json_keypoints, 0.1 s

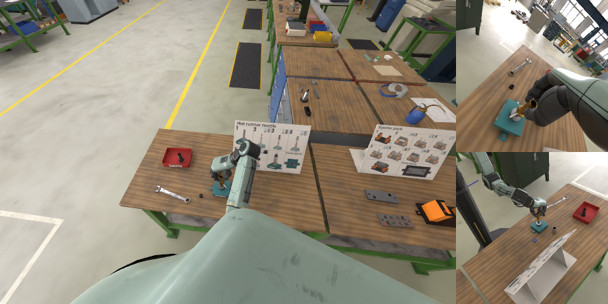R 306 -445 141, 0 0 -100, 96 29 0, 12, tips 19 39 148, 31 71 149, 7 71 149, -14 52 67. Base. Head -62 52. Camera 65 -66 926, 29 -54 -79, -88 -47 0
{"arm": {"points": [305.7, -445.2, 261.0, 290.3, -449.8, 141.0, 321.4, -440.5, 141.1], "thumb": [19.3, 39.5, 147.9], "index": [31.2, 70.9, 149.5], "middle": [7.5, 71.2, 149.3], "ring": [-13.5, 51.7, 67.2]}, "base": [0.0, 0.0, 0.000], "head": [-1.083, 0.906]}

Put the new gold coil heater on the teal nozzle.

{"arm": {"points": [305.7, -445.4, 238.9, 297.0, -450.1, 118.9, 314.7, -440.6, 118.9], "thumb": [20.0, 52.5, 143.9], "index": [29.8, 64.1, 147.1], "middle": [7.4, 65.2, 147.1], "ring": [-14.3, 52.1, 67.8]}, "base": [0.1, 0.0, 0.000]}
